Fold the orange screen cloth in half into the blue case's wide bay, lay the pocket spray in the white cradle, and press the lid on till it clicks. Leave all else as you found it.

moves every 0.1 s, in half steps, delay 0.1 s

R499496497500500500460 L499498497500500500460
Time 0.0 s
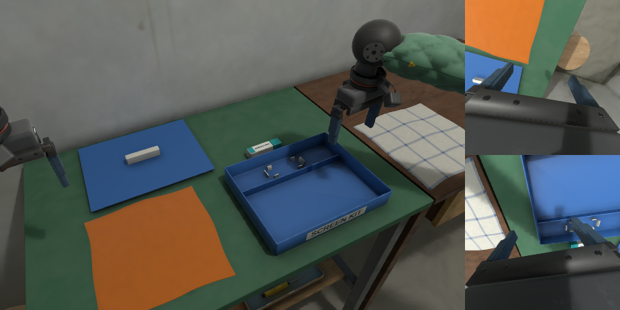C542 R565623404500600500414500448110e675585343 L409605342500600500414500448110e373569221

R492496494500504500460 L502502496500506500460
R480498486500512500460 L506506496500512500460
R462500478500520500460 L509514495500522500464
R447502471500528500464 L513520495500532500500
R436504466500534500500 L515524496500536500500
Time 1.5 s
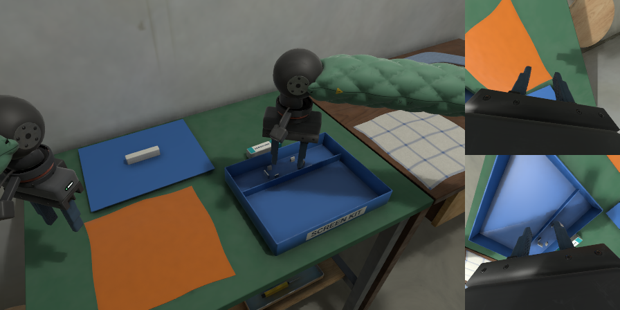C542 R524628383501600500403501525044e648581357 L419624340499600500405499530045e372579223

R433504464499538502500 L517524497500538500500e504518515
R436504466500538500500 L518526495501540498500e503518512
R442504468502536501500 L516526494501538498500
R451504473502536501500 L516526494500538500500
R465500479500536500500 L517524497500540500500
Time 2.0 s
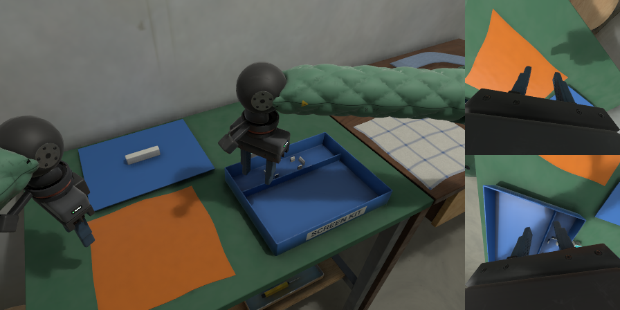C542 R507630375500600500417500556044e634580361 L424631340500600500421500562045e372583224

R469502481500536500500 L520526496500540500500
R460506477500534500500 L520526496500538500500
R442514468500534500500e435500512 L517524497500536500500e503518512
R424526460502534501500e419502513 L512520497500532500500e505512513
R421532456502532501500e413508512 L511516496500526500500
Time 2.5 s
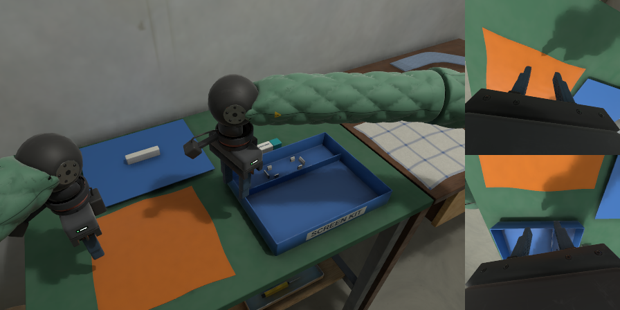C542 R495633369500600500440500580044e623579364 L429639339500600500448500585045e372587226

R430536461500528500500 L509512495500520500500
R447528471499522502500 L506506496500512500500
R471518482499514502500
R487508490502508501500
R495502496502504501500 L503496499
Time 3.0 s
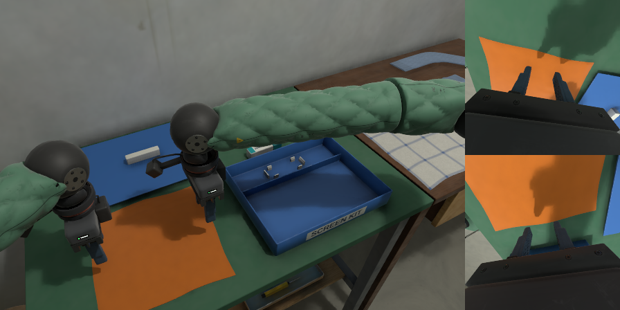C542 R480641361500600500458500591044e607581366 L430641339500600500459500591045e373589226

hold
hold
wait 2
R504496497
R504494497 L502494496
hold
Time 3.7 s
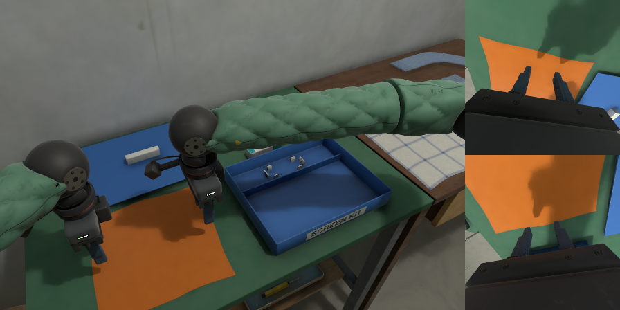C542 R480641361500600500459500591044e606581366 L430641339500600500459500591045e373589226

hold
hold
R500518496 L500518496
R496538494 L499538493
R496546494 L499546493
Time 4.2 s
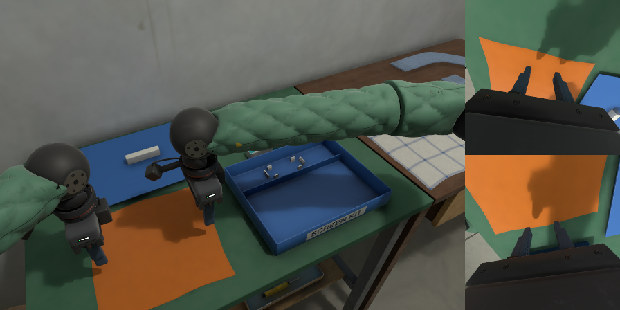C542 R480644361500600500459500591044e606582366 L430644338500600500459500591045e372589226

R497538496500498500500 L498536495
R500534496 L500532496
R501526498500500500491 L501526498502500501491e502516505
R501514498 L501514498
R501504498500500500490 L501506498500498500490
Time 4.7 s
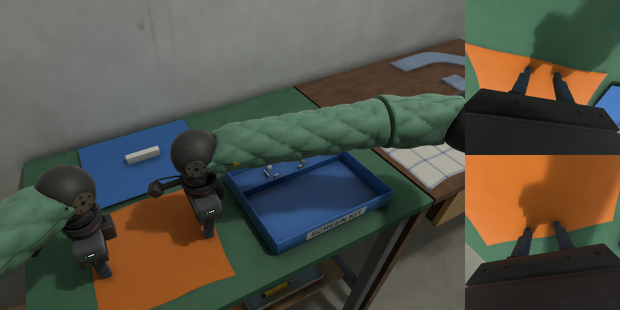C542 R479653360500600500459500591036e605587367 L430653337500600500459500591042e372594225

R501504498500500500490 L500504500500498500490
R500504500499500502490 L499504502500500500490
R500504500499500502490 L500504500500500500490
R500504500500500500490 L500504500500500500490
R501504498500500500491 L501504498501500498491
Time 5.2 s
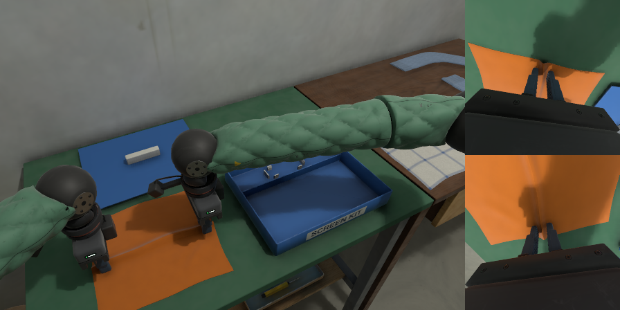C542 R479653360500600500459500591017e605587367 L430653337500600500459500591017e372594225

R501504498500500500492 L501504498501500498491
R503504499500500500495 L501504498500500500495
hold
hold
hold
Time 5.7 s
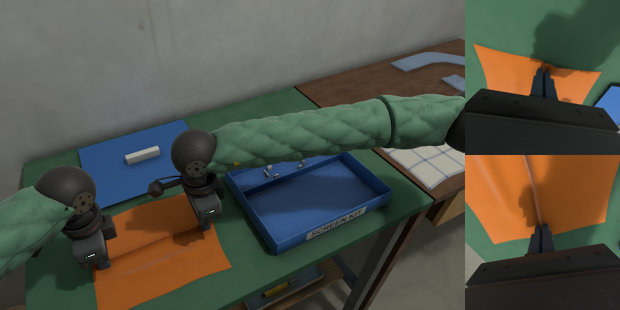C542 R479653360500600500459500591002e605587367 L430653338500600500459500591003e372594225

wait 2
R501488498500500500490 L501488498
R501470498e494488499 L501470498
R503448499e496476498 L501448498
R504430497 L502430496
R504412497 L502412496
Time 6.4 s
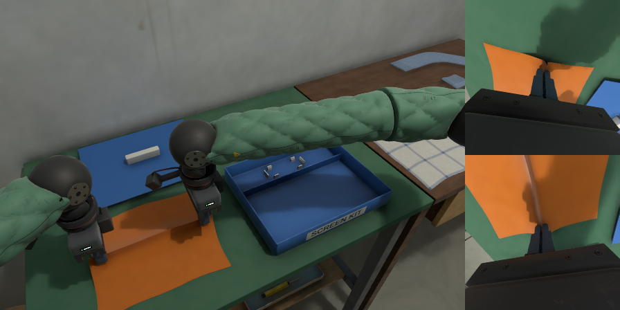C542 R479646360500600500459500591002e605584366 L429646338500600500459500591003e372592225

R503400499 L499400497e508458511
R502396501 L499396497e510452511
R503396499 L499394497
R503406499 L499406497
R503420499e487466494 L499420497
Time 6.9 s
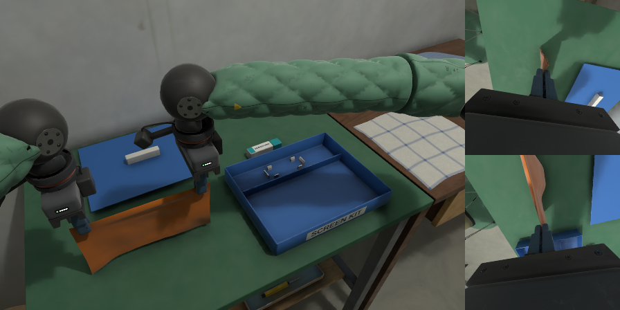C542 R479622360500600500458500591002e606573365 L429622337500600501459500591003e373580225

R503440499 L498440499
R503458499 L499460497
R502478501 L499480497
hold
hold
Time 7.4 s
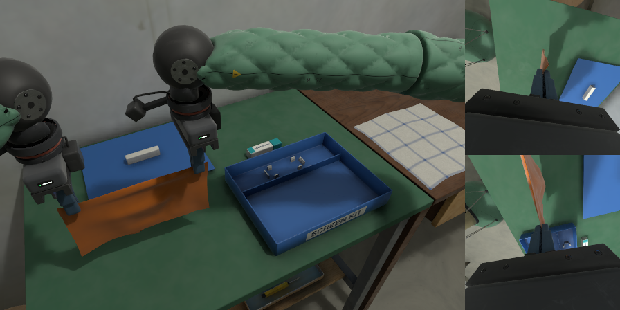C542 R479608360500600500458500591002e605566363 L429608337500600500459500591003e374574225

hold
L501498498
hold
hold
hold
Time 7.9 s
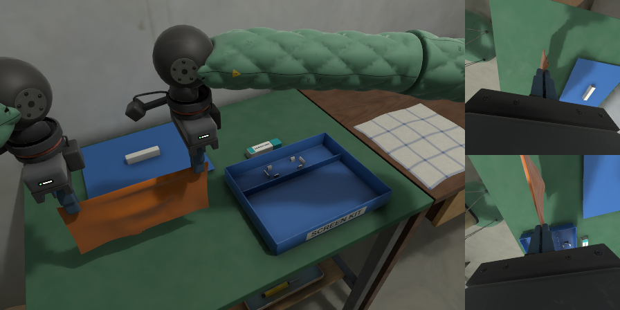C542 R479608360500600500459500591002e605566363 L429608337500600500459500591003e374574225

R503498499
hold
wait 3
R525500503 L522500501
R549500508 L546500506e515502534
R577498514 L575498510e523498546
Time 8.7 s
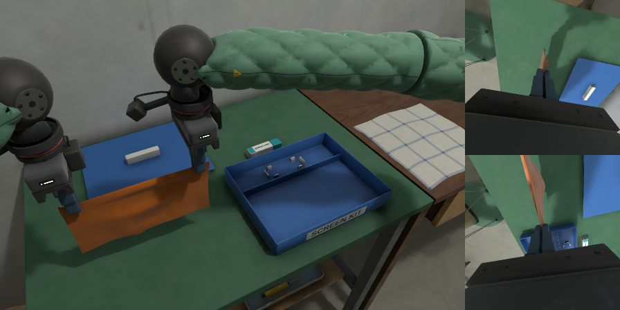C542 R481608360500600500459500591002e607566363 L431608337500600500459500591003e375574226

R596498516 L593498513e532494559
R609500518 L606500514e538496566
R611500518 L610498516500498500500e542496570
R611500519501498498500 L608498515e546496572
R609500518 L606500514500498500500
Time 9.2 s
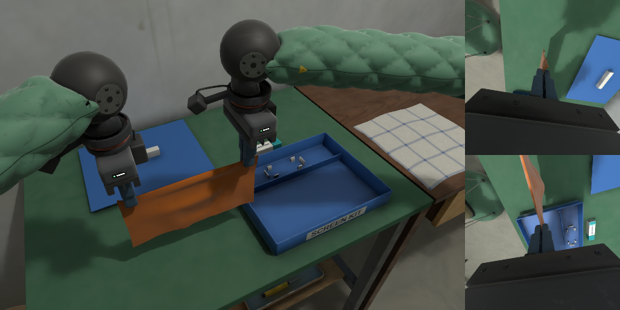C542 R505608364499600500458500591002e631569360 L455608341500600500458500591003e382570239

R611500519 L609500513
R611498519499498497500 L610498514
R609498518e589520466 L609498513500498500500e560494570
R608498515e586518463 L604500513e562492566
R608496515e586524458 L607500512e568496572
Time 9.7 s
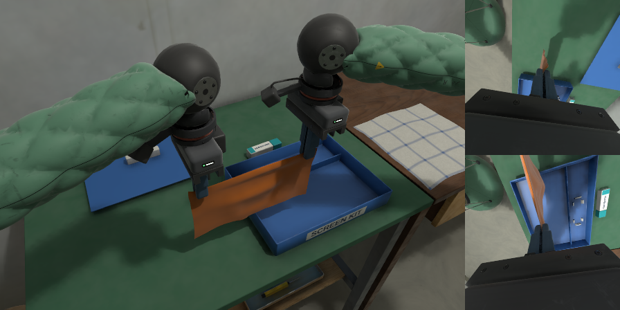C542 R534608370500600500457500590002e657574352 L484608346500600500457500590003e396568256

R607498517e582528457 L607498512e568498567
R607500517501498498500e578528455 L606498514500498500500e573498565
R607500517e576528452 L606502514e576500564
R596512516e566528454 L595514514e570508559
R578528512 L575530511
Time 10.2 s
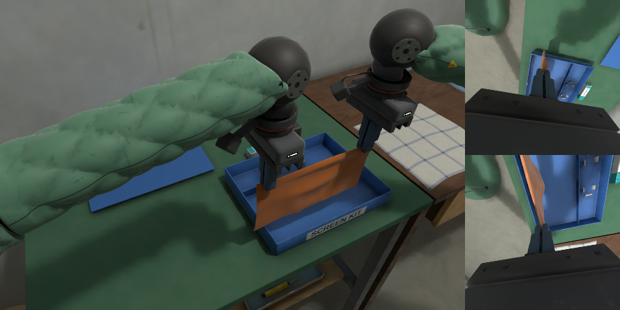C542 R563608374499600500456500590002e681581338 L514608350500600500456500590003e414565273

R546552510 L542556509
R515572511499500497500 L513574510
R493570519495498496500 L492572518495498497500
R485560528490500493500 L483562527489498495500e511552519
R481552535487500494500 L479554535488500492500e512548517
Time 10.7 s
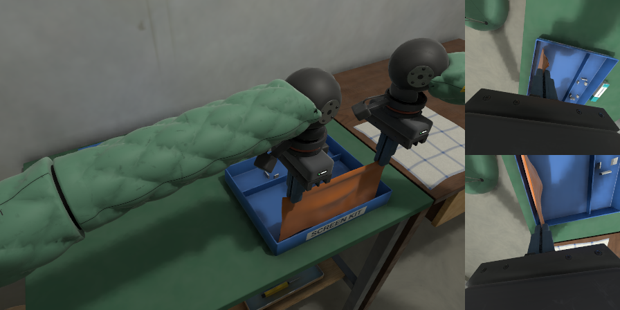C542 R573623378501600498455502589002e688587333 L524623354501600498456502590003e421573280

R480550539487500494500e454502536 L476552537486500491500
R480546539486500491500 L478550538486500493500
R477544540486500491500 L478548538486500493500
R477544540485500491500 L475546539484500492500
R479544541483500490500 L475546539482500492500
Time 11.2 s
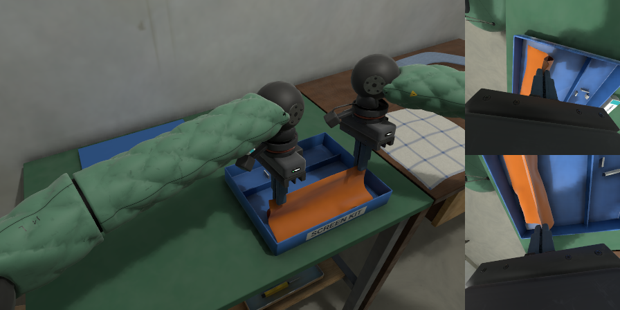C542 R568637389507598484456517588002e678588342 L519637365508599485456517588003e424584284

R478542543483500490500 L475544539482500492500
R477542540485500491500 L476542537482500492500
R481532531486500491500 L479534530486500493500e539538525
R487524523490500493518 L485526522489500495518e535526519
hold
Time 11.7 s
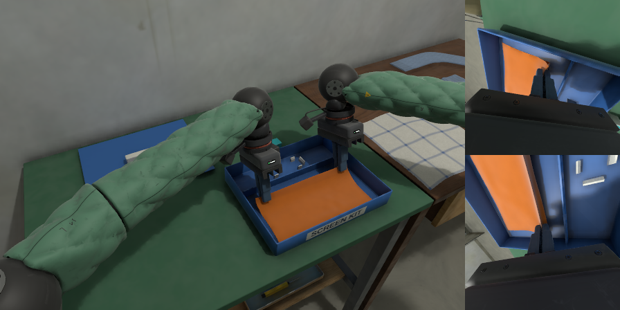C542 R563648399514594470458533584002e663590351 L514647375515594470458534584003e431595288

R497498501 L496502500
hold
hold
hold
hold
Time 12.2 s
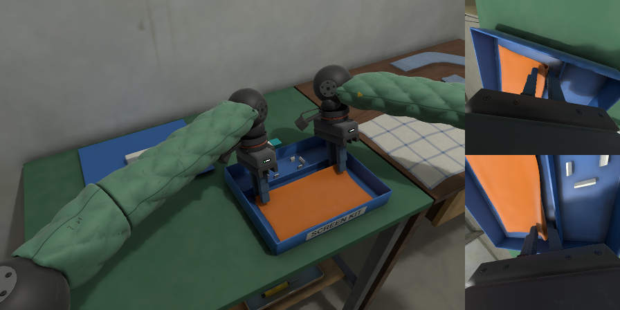C542 R562650401516593467459537583020e660591352 L512650377517593467459537583021e432596289

hold
R499496497
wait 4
R497496496
hold
hold
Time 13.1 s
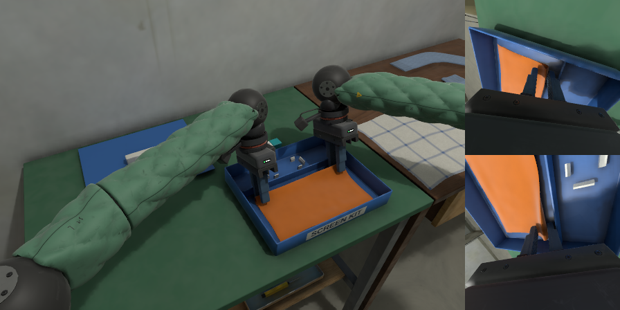C542 R562650402516593467459537583020e660591352 L512650377517593467459537583021e432596289

hold
R496478503e483492508 L495476502
R491456509 L489456508
R483434508505500503500 L485436508504500502500
R475430506511498505520 L477428507507500503530
R450434517516498508500 L450432517511500505500e499462497
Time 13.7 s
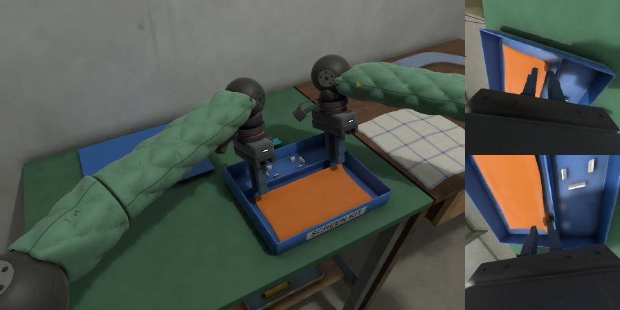C542 R560643403516593468459536584020e659588353 L510642379516593468458536583021e433592289

R423450528520500509500 L422450530513500506500e494470495
R403476536519500511500 L403474538513500506500e492482494
R402496540519498511500 L400494544513500506500
R405508542522498510500 L404500545513500506500
R408508541524500511500 L401500546512500508500
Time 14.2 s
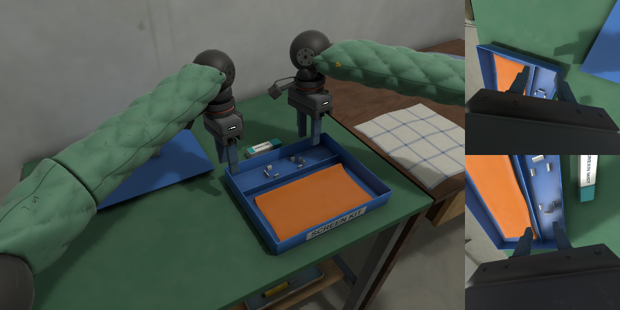C542 R540633412508598484455518588040e646583358 L490632388512597478457525587051e427584286

R418512534519500511500e433504521 L403500543512500508500e511500505
R427518528514498509500 L400498544513500506500
R446518521509500504500 L397498545513500506500
R465516514505500503500 L400502544512500508500
R483508508504500502500 L405504544514500509500e525512516
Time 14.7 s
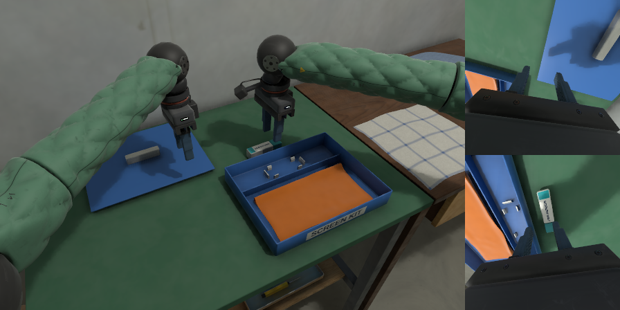C542 R519637421501600498454502589040e631583363 L463633401507599488456514589051e426583285

R494500499 L410506542516500508500e524512515
R500496496502500501500 L419512537514500507500e532516522
L427518530509500504500
L448518522505500503500
L465516514
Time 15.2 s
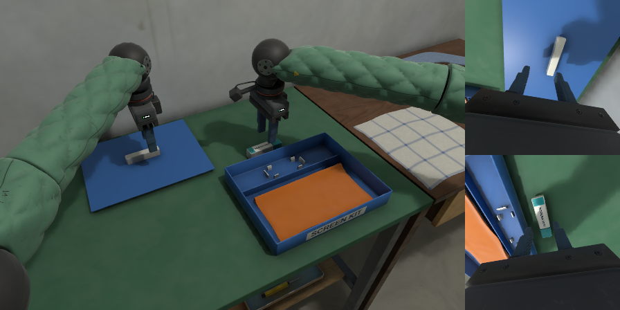C542 R517639422500600500454500589040e630584363 L440636413501600499456502590051e428584286

R499496497 L484506506
hold
hold
hold
R499512497 L500514496501500503500
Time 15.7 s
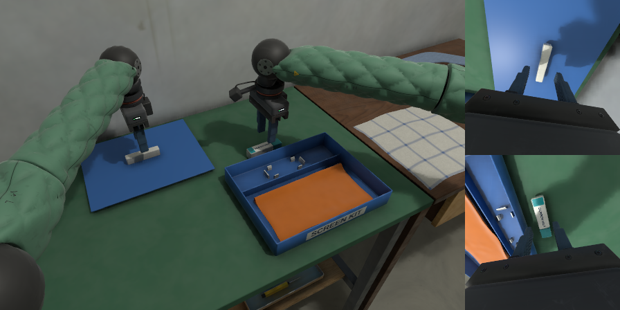C542 R517639422500600500454500589040e630584363 L435638415501600500455501590051e430586287

R498530499 L500530496
R498540499 L500540496
R499542497 L500540496
R500534496 L502532496
R500524496 L502522496
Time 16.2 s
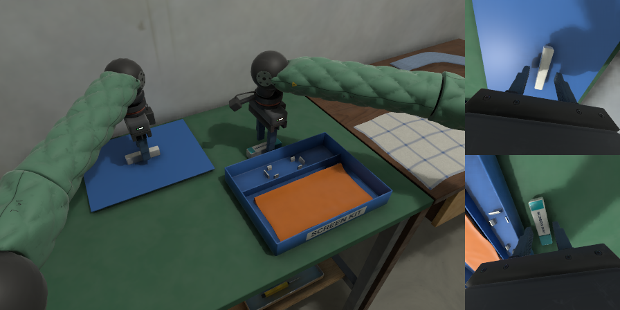C542 R517647423500600500454500589040e630588363 L435647415500600500456500590051e429590287

R500510496 L501510494
hold
R499496497
hold
R501496498500500500460 L499496497500502500460
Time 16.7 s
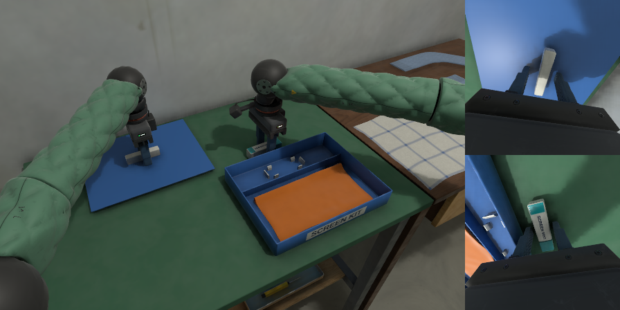C542 R517651422500600500454500589040e630589363 L435650415500600500455500590051e428592287

L499496497500502500460
R499496497 L502496496501500498460
L500498496501500498468
R499496497 L500498496
L500498496500500500500
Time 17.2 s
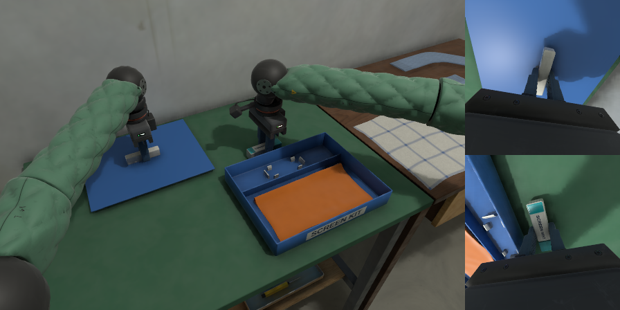C542 R517651422500600500454500589025e630589363 L435650415500600500456500590018e429592287

R499492497
R499474497
R499450497
R503428495
R509418486e494472499
R526430459500502500500e521474492
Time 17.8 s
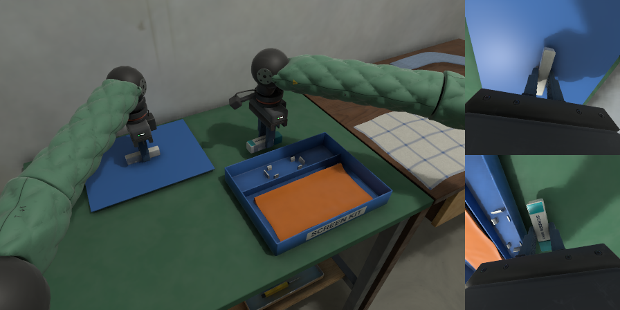C542 R517642422500600500454500589025e630586363 L435650415500600500456500590018e429592287

R545452433 Le534506518
R553484423500502500500
R547506433
R529522456498502499500
R513526477
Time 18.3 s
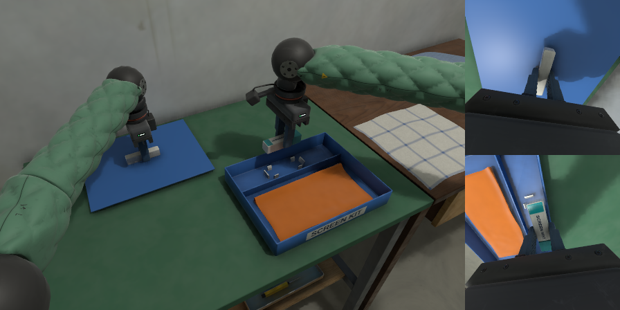C542 R527633407500600501455499589025e645582358 L435650415500600500456500590018e429591287

R502518490
R500506496
hold
hold
hold
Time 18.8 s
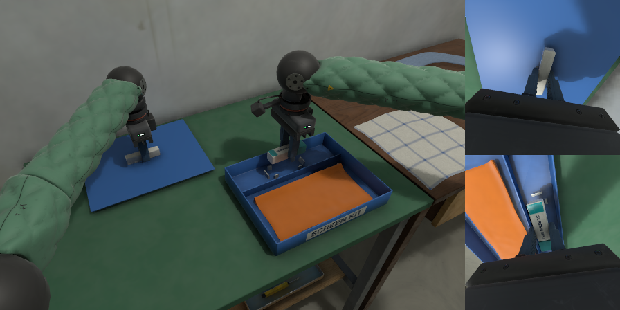C542 R529638405500600500456500590025e647584358 L435650415500600500456500590018e429591287

R498514499
R498528499
R499536497
R499530497
R499526497
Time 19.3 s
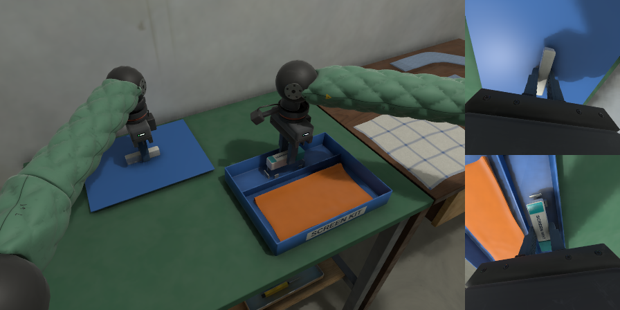C542 R529644405500600500456500590025e647586358 L435650415500600500456500590018e429591287

R499522497
R499518497
R501514498500500500510
R501506498500500500507
R500498496
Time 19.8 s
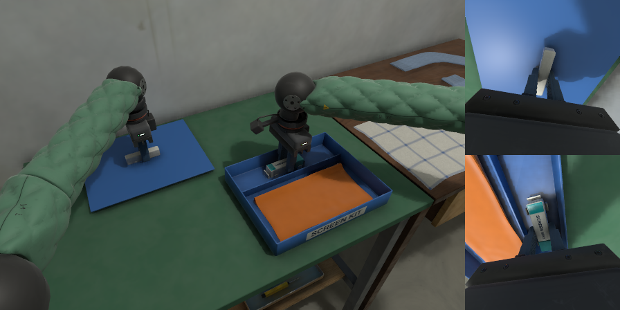C542 R529650405500600500456500590025e647589358 L435650415500600500456500590018e429591287

hold
hold
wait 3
R501476498 L500476496
R501454498e488482503 L500452496
R499432497 L503420495
